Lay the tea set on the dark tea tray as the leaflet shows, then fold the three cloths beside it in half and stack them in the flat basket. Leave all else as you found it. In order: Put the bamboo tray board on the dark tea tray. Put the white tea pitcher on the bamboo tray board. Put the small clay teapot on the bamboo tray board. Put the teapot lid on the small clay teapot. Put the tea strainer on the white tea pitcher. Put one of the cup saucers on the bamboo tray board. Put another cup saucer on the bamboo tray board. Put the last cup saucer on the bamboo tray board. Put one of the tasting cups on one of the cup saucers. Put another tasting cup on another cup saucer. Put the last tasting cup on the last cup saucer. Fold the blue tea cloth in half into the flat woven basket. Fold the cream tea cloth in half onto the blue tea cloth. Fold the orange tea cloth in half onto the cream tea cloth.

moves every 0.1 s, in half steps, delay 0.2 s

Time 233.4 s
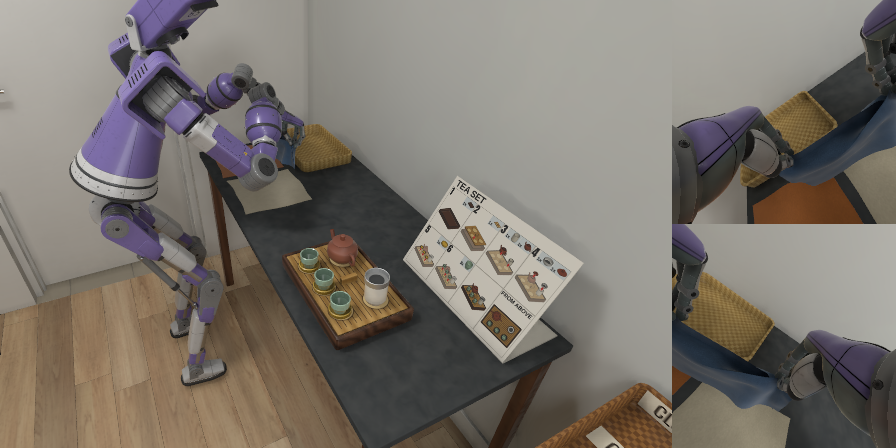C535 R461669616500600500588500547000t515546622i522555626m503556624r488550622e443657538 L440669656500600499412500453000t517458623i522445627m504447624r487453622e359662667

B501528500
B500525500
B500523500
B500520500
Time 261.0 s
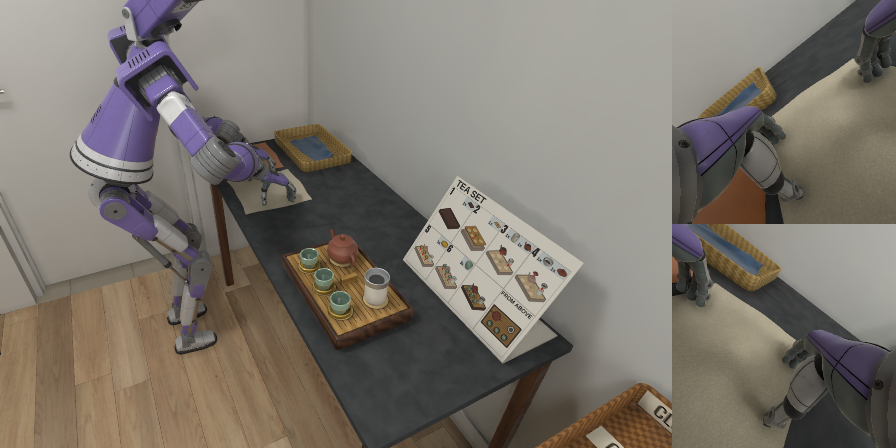C535 R451710583501600501589499546079t516498624i521592625m504591625r487593622e424631502 L430710624501600501411501454077t515499625i521407626m504407625r488407622e350677660

Rt499503501m500505501
L500506500t500495501i500502500m500500501r500504500
Rt499504501 Lt500488501i500505500m500503500r500505500
Rt499504500i500497500m500499500r500497500 Lt501480501i500509500m500505500
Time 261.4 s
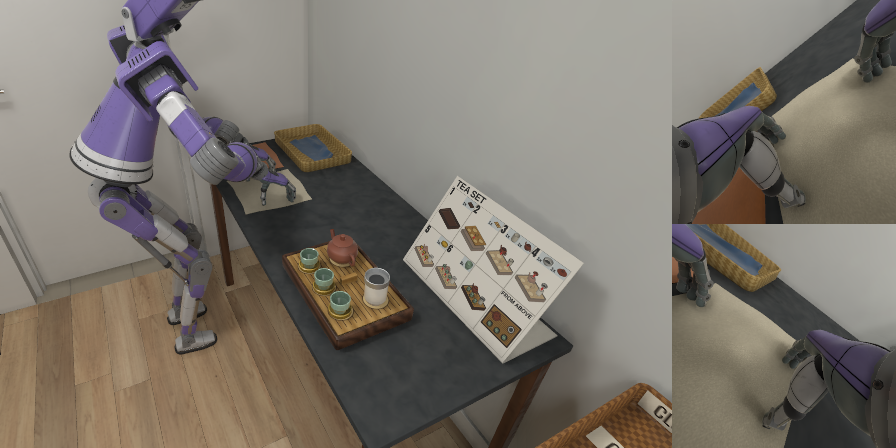C535 R451710582501600501589499546079t516498624i521592625m504592625r487593622e424631502 L430710624501600501411502454082t515503624i521408626m504406625r488407622e350677660

R502506500t499505500i500495500m500496500r500495500 Lt502467499i500516500m500510500
Rm500495500r500495500 Lt503452492i499523498m500516499r500503500
Rt500506500i500495500m500495500r500495500 Lt503453490i499522497m500516499r500505500
Ri500495500m500495500r500495500 Lt504457485i500522494m500518497r500510500
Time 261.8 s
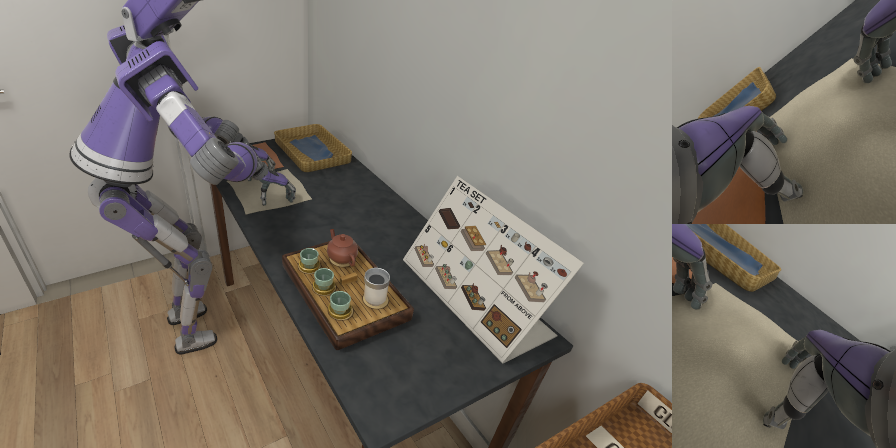C535 R451710582501600501589499546075t515500624i521589625m504592625r488590622e424631502 L429710623500600501411501455061t515492625i521419626m504412625r488412622e350677660

Rt500506500i500495500m500495500r500495500 Lt503477489i500520494m500520497r500514500
Rt500507500i500495500m500495500r500495500 Lt501488494i500515495m500519497r500516500
R498508499i500495500r500495500 L498504499t501490496i499516495m501514498r500515500
Rt500507500i500495500m500495500r500495500 L498506499t501488495i499518494m501512498r500511500
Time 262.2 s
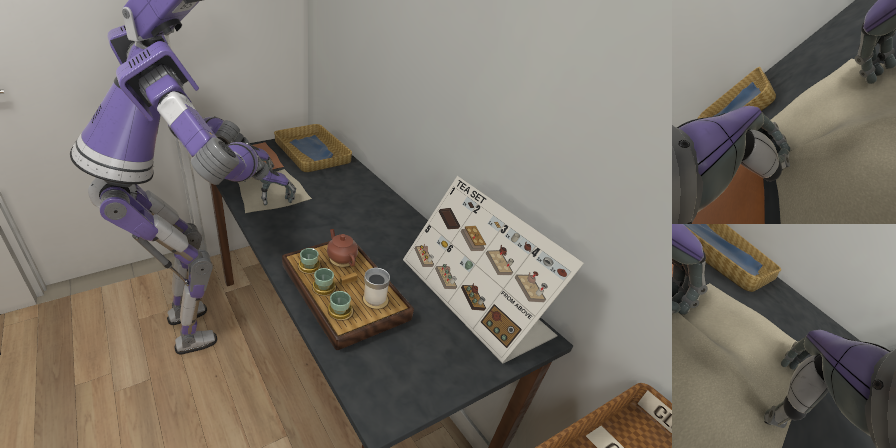C535 R451710583501600501589499546069t515503624i521583625m504590625r488584622e424631502 L430710624501600501411501455000t518449615i521439623m504432623r488424622e350677660

R498506499i500495500r500495500 L498508499t502487493i499519493m501512497r500508500
Rt500507501m500495501r500495500 Lt502485492i500520492m500513496r500506500
Rt500507501i500495500m500495501r500495500 Lt502484491i500521492m500514496r500505500
Ri500495500r500495500
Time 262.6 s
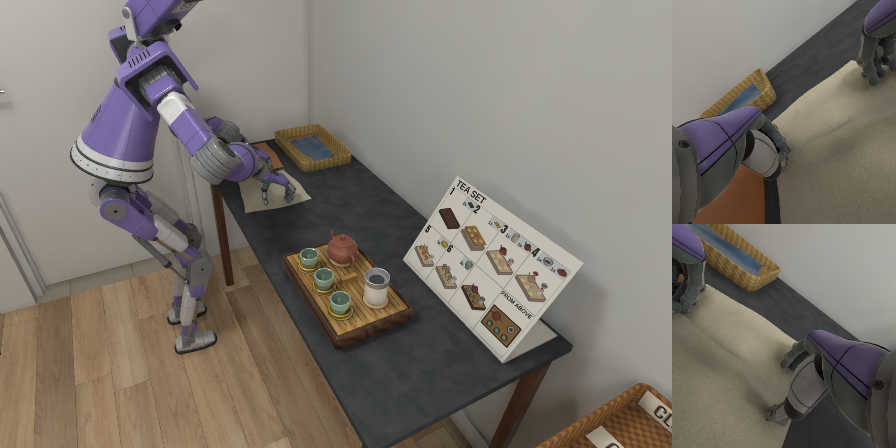C535 R451710583501600501589499546064t515505624i521581625m504588625r488578622e424631502 L430710624502600501411502455000t517449616i519440624m504435624r488438622e350677660

Rt500505500i500495500r500495500 L494508500t502483490i500522491m501514495r500503500
Ri500495500m501500500r500495500 Lt503482489i502522490m501515495
Rt501500500i500495500r500495500 Lt504481489i503523490r500502500
R499506496t500499500i500495500r500495500
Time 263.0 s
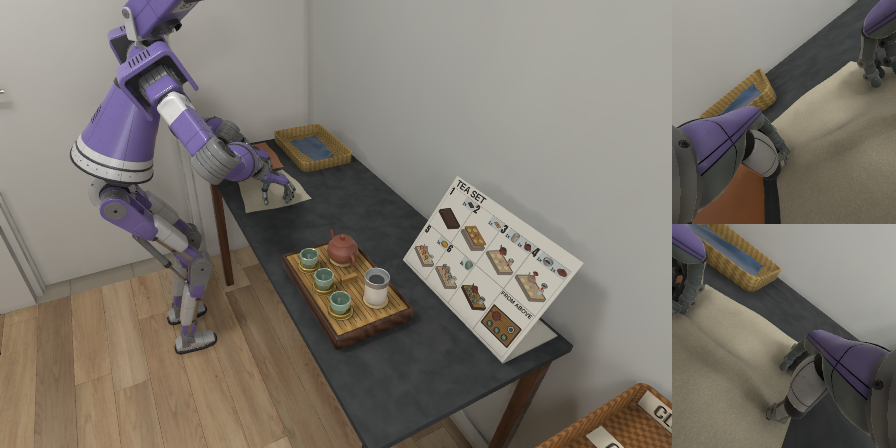C535 R451710583501600501589499546059t515507625i521574625m504588626r488571622e424631502 L430710624502600501411502455000t516449617i517441624m503437625r488443622e350677660

Ri500494500r500495500 Li503523490m502515494r500502500
Ri500494500r500495500 L494508500t504480488
Ri500493500r500495500 Lt504479488i503523490
Rt500501500i500497499r500498500 Lr500501500
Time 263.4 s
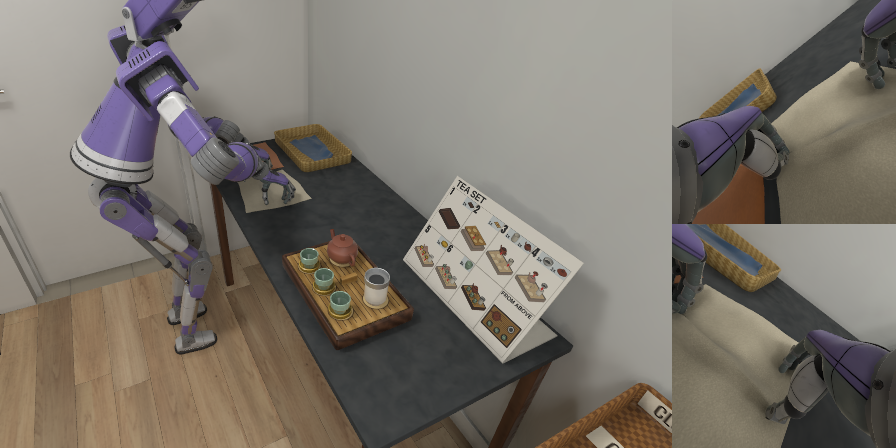C535 R451710583501600501589499546058t515506625i521571626m504587625r488566622e424631502 L431710624502600501411502455000t516450617i518441625m503437625r488445622e350677660

R497508497t501518499i500489497m500495499r500509500 Li500524489m501516494
Rt502535494i500480493m500489498r500509500 Lt503479487r500501500
Rt504547488i499475491m500485498 L496508499t503478487i500525489m501517494r500501500
Rt504546486i499480493m500485498r500499500 L496508499
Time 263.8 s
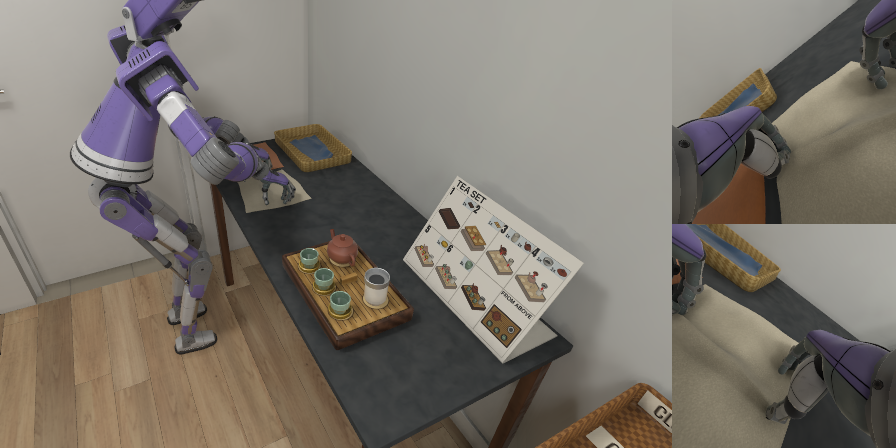C535 R451710583500600501589499546052t515508624i521564625m504587625r488567622e424631502 L430710624502600501411502455000t517449618i520441625m504437626r488446622e350677660

R502504501t503529488i499485495m500486498r500492500 Lr500501500
Rt503523489i499484495m500486498r500490500 Lt502476485i498525488m500518493r500502500
R498506499t503526488i499482494m500489498r500489500 Lr500502500
Rt503528486i497481493m500492499r500490500 Lt504478486i498523489r500502500
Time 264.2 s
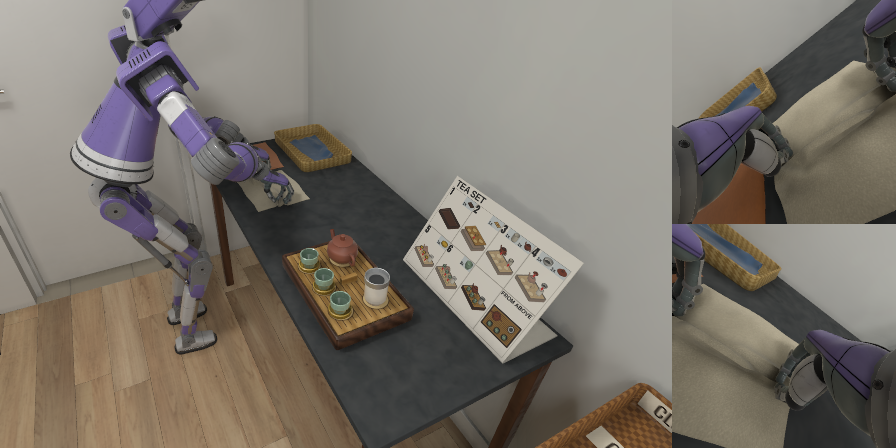C535 R451710583500600501589499546008t517537621i521549621m505569623r488567622e424631502 L430710624501600501411502455000t516447618i522445625m505447623r488447622e350677660

R500500500500500500500t503531485i497479492m500493499r500492500 L500500502500500500500t499510507i500498501m499500503r500505500
Rt504533483i497478490m500494499r500493500 L500500502m499501502
Rt505536481i497478488m500494499r500494500 Lt500508506m500502502
Rt507525487i497479488m500494499r500494500 Lt500504503m500505500
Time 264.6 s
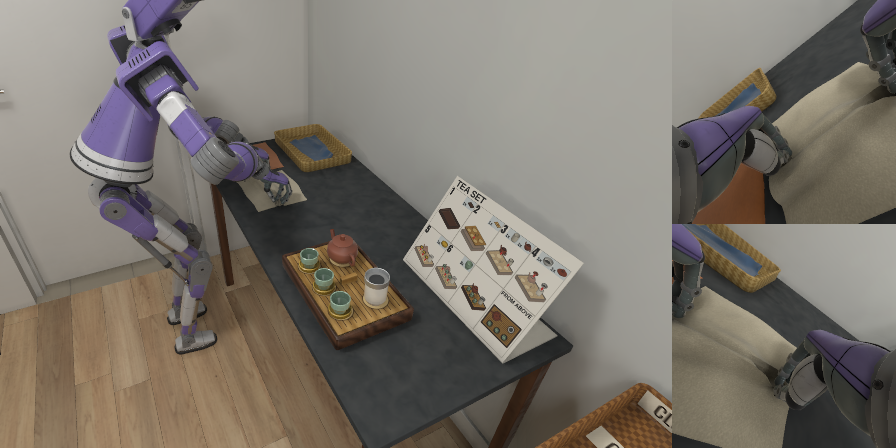C535 R451709583501600501589499546000t515538621i520546624m505558621r488555622e424630502 L430710623502600501411502455000t515449620i521443626m504448625r488451622e350677660

Rt508520489 Lt501495498i500508498m501503499r500499500
Rm500493498 Lt502478488i499518493m501508495r500500499
Rt508522488m500491497r500497500 Lt505465478i498526488m501512493
Lt505464477i498526487m501512493r500501500
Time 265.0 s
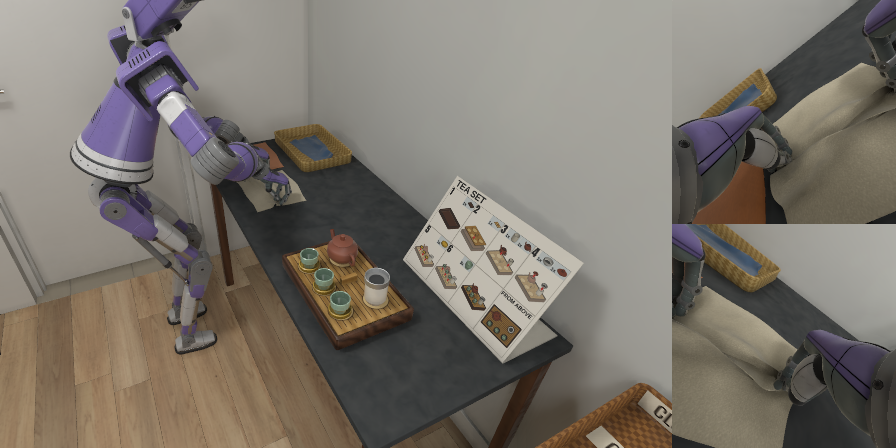C535 R451710583501600501589499546000t511549617i520540622m504558623r487549622e424630502 L430710624502600501411502455000t516453624i521443626m504450626r488452622e350677660

hold
Rr500499499 Li497526487
Rt509522487m501491496
hold
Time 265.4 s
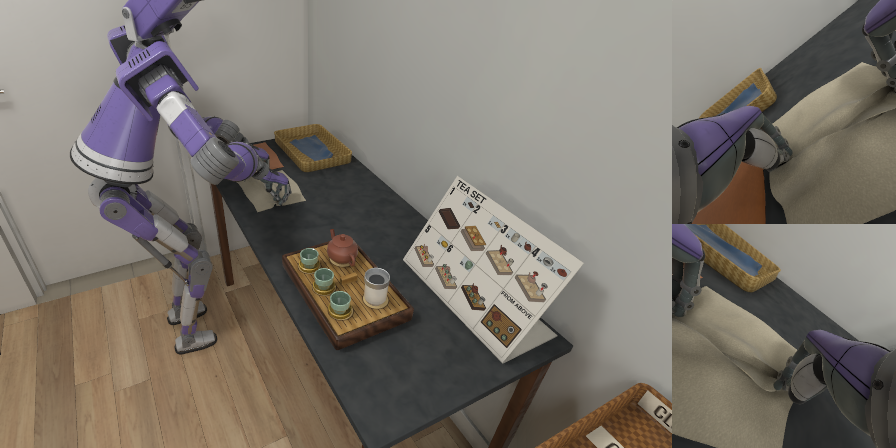C535 R451710583501600501589499546000t511550618i520540621m503557623r487547622e424630502 L430710624502600501411502455000t514447621i521443626m503453624r488453622e350677660

Lt506470480
hold
hold
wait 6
Lt507474482
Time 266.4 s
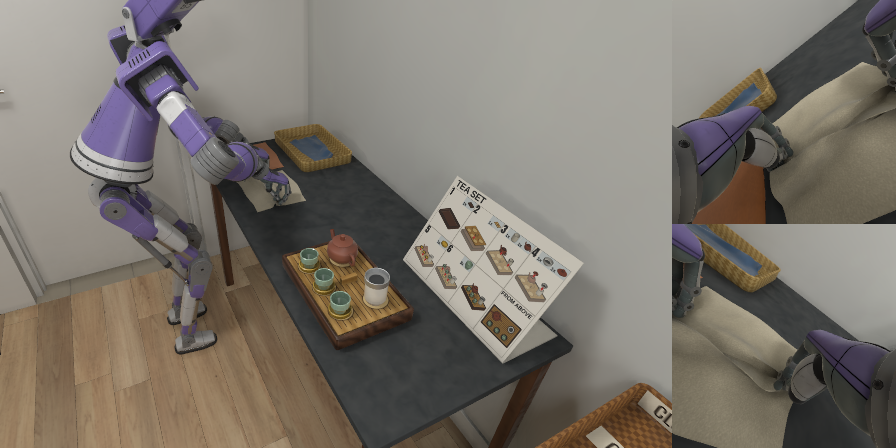C535 R451710583501600501589499546000t511550618i520539621m503557623r487547621e424630502 L430710624502600501411502455000t514444620i523445626m503454623r488453622e350677660

Li497521489
hold
hold
hold
hold
hold
hold
hold
hold
hold
hold
hold
Lt507476483
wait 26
R500502500 L500498500
R500498500 L500496500
R498494500 L502492500
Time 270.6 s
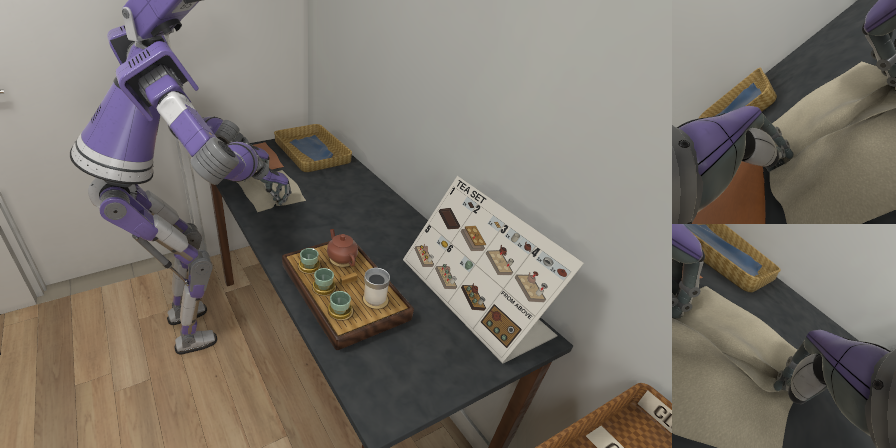C535 R451710583501600501589499546000t511550618i520539621m503557623r487547621e424630502 L430710624501600501411502455000t513441619i522448624m503455623r488453622e350677660

R498490500 L502488500
R500486500 L500486500
R502484500 L500486500
R500488500 L500488500t504491494i498513494m501502498r500496500
